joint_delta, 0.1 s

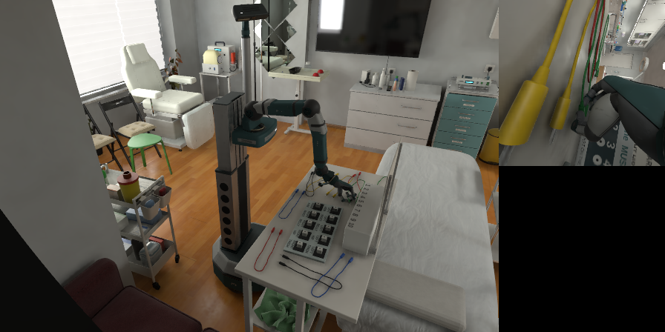R joints 5 73 99 -50 -62, 661 -78 852, 48 -58 -65, 77 64 0, 4, tips 17 33 105, 18 62 106, 7 44 66. Torso joints 798. Base. Camera 770 -1611 1915, -37 79 -49, 91 41 -3

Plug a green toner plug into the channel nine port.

R502505492503500501t501499500i500501501m500500500 B500500500
